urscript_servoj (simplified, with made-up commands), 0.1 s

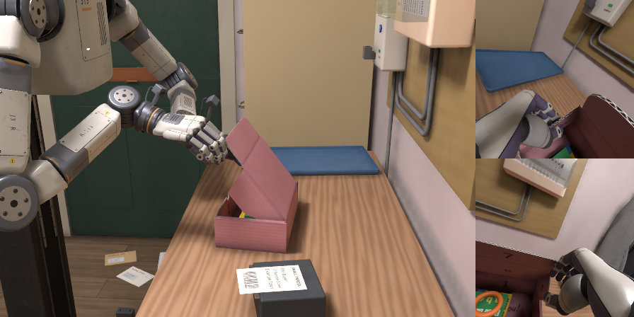R joints -2 25 -54 136 -48 -83 81, 406 -94 981, 55 12 -83, 79 -39 47, 28, tips 15 25 125, 21 68 125, 4 68 125, -13 68 122, -27 71 109. L joints 30 35 -83 112 154 87 -6, 495 111 890, 75 -42 -51, -41 -90 13, 0, tips 15 -40 124, 21 -54 126, 4 -55 126, -12 -51 121, -27 -50 109. Torso joints 796. Base. Camera 569 -1084 1331, -11 94 -34, 99 10 -2
right: servoj([-0.0354, 0.4432, -0.9477, 2.3691, -0.8455, -1.4489, 1.4186])
right: rq_move(182)
right: set_thumb([0.015, 0.025, 0.125])
right: set_index([0.021, 0.068, 0.125])
right: set_middle([0.004, 0.068, 0.125])
right: set_ring([-0.013, 0.068, 0.122])
right: set_little([-0.027, 0.071, 0.109])
left: servoj([0.5287, 0.6167, -1.4416, 1.9579, 2.6799, 1.5222, -0.1031])
left: rq_move(255)
left: set_thumb([0.015, -0.040, 0.124])
left: set_index([0.021, -0.054, 0.126])
left: set_middle([0.004, -0.055, 0.126])
left: set_ring([-0.012, -0.051, 0.121])
left: set_little([-0.027, -0.050, 0.109])
set_torso([0.796])
set_base([0.000, 0.000, 0.0000])

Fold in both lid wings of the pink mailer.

right: servoj([0.0216, 0.4072, -1.0243, 2.3786, -0.9035, -1.4686, 1.2576])
right: set_little([-0.028, 0.071, 0.109])
left: servoj([0.5297, 0.6173, -1.4410, 1.9546, 2.6910, 1.5126, -0.1051])
left: set_thumb([0.018, -0.055, 0.119])
left: set_index([0.020, -0.044, 0.122])
left: set_middle([0.004, -0.047, 0.123])
left: set_little([-0.027, -0.049, 0.109])
set_base([0.000, 0.000, 0.0003])
